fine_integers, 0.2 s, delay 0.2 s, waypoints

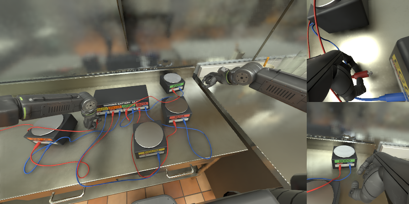R 561 -357 211, 20 50 -84, 94 -34 2, 9, tips 14 24 91, 15 55 92, 5 37 63, -8 34 55, -18 33 49. L 547 237 21, 24 -38 -89, 35 -82 44, 3, tips 15 -28 90, 17 -48 92, 5 -38 53, -9 -36 47, -18 -35 43. Base. Head -10 45. Camera 134 -15 565, 70 -12 -71, -17 -98 0
56083,-35684,21054,-22437,-15889,-6821,878,1439,2429,9062,1450,5456,9166,548,3677,6264,-834,3407,5534,-1838,3340,4928,54739,23704,2094,26386,5654,2176,269,1471,-2782,9025,1725,-4823,9179,522,-3800,5270,-884,-3572,4703,-1825,-3537,4291,0,0,0,-1753,7844

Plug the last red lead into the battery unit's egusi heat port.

56101,-35718,21032,-22511,-15831,-6848,875,1452,2405,9004,1419,5431,9159,546,3685,6281,-826,3404,5454,-1835,3358,4877,58118,23436,2171,26349,5380,2665,0,1604,-3615,8677,1680,-3919,8666,524,-3775,5287,-854,-3552,4705,-1777,-3493,4294,3,-68,3,-1749,7844
